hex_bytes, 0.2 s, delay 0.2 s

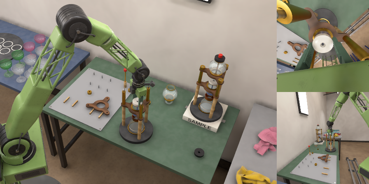R 42 1311 1277, 0 100 0, 46 0 -89, 57. Base. Camera 1556, 2 69 72, 100 -4 0

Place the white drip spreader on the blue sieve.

8008008008008008004DB800800800
